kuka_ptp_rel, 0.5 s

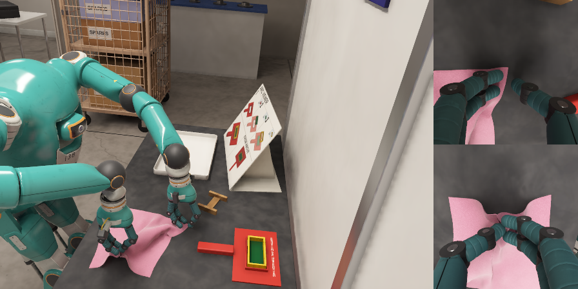R joints 83 94 -72 121 -89 73 48, 409 -337 58, 0 1 -100, -100 0 0, 0, tips 0 -9 144, 12 3 145, -12 3 145. L joints 116 -4 -100 30 -74 69 40, 562 -174 22, 14 -4 -99, 95 -29 15, 11, tips 0 16 146, 12 -11 146, -12 -14 146. Torso joints 429. Base. Camera 688 -982 773, -5 87 -50, 99 10 6

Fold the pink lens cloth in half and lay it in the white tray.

R: PTP_REL {A1 0.01, A2 -0.05, A3 0.00, A4 0.01, A5 -0.03, A6 0.03, A7 0.06}
L: PTP_REL {A1 1.27, A2 1.87, A3 0.15, A4 3.72, A5 0.05, A6 0.08, A7 1.89}
L: GRIP(28.3)
L: SET_thumb({thumb_x 0.0, thumb_y 11.4, thumb_z 0.0})
L: SET_index({index_x 0.0, index_y -14.2, index_z 0.1})
L: SET_middle({middle_x 0.0, middle_y -11.6, middle_z 0.0})
